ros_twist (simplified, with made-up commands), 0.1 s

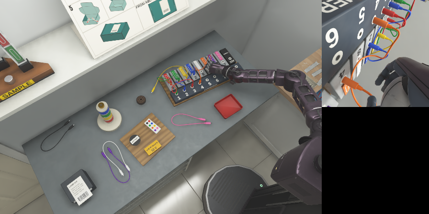R 670 -356 103, 72 -59 -37, 63 77 0, 11, tips 14 22 91, 14 57 91, 5 36 62, -8 33 55, -18 33 49. Base. Camera 360 453 1261, 28 -32 -91, -77 -63 -2

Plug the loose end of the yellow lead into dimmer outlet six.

twist: {linear: {x: -0.018, y: 0.010, z: 0.112}, angular: {x: 0.00, y: 0.00, z: 0.00}}
gripper: {position: 0.011}
thumb: {thumb_x: 0.000, thumb_y: 0.000, thumb_z: 0.000}
index: {index_x: 0.000, index_y: 0.000, index_z: 0.000}
middle: {middle_x: 0.000, middle_y: 0.000, middle_z: 0.000}
ring: {ring_x: 0.000, ring_y: 0.000, ring_z: 0.000}
little: {little_x: 0.000, little_y: 0.000, little_z: 0.000}
cmd_vel: {linear: {x: 0.000, y: 0.000}, angular: {z: 0.00}}
